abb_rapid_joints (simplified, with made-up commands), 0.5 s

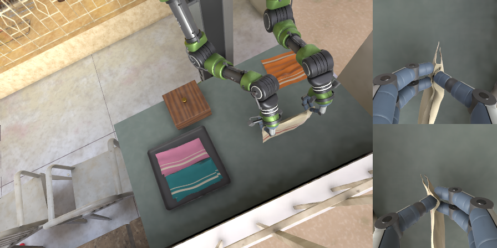R joints -17 16 95 -14 -74 -159, 603 -86 175, 0 0 -100, -100 7 0, 0, tips 0 -5 141, 12 7 144, -12 7 145. L joints -13 16 95 -11 -73 -164, 614 119 175, 0 0 -100, 100 6 0, 0, tips 0 7 141, 12 -10 144, -12 -10 145. Torso joints 720. Base. Camera 848 -366 1081, -43 -2 -90, 40 89 -20
T_ROB_R: MoveAbsJ [-17.2,15.8,95.3,-14.2,-73.6,-159.4], v10, fine, tool0;
T_ROB_R: g_MoveTo 0.0;
T_ROB_R: Set_thumb [0.0,-5.2,141.2];
T_ROB_R: Set_index [11.5,7.5,144.3];
T_ROB_R: Set_middle [-11.5,7.2,144.6];
T_ROB_L: MoveAbsJ [-13.1,16.1,95.0,-11.3,-72.8,-163.8], v10, fine, tool0;
T_ROB_L: g_MoveTo 0.0;
T_ROB_L: Set_thumb [0.0,6.7,141.3];
T_ROB_L: Set_index [11.5,-10.1,144.1];
T_ROB_L: Set_middle [-11.5,-10.1,144.6];
Set_torso [719.9];
Set_base [0.0,0.0,0.0];

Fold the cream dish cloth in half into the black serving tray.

T_ROB_R: MoveAbsJ [-17.2,15.7,95.5,-14.2,-73.6,-159.4], v400, fine, tool0;
T_ROB_R: Set_thumb [0.0,5.3,135.7];
T_ROB_R: Set_index [11.5,-2.5,139.9];
T_ROB_R: Set_middle [-11.5,-4.1,139.3];
T_ROB_L: MoveAbsJ [-13.1,16.0,95.2,-11.3,-72.8,-163.8], v400, fine, tool0;
T_ROB_L: Set_thumb [0.0,-5.3,135.3];
T_ROB_L: Set_index [11.5,-0.9,140.3];
T_ROB_L: Set_middle [-11.5,1.4,140.1];
Set_base [11.1,-154.0,-0.1];
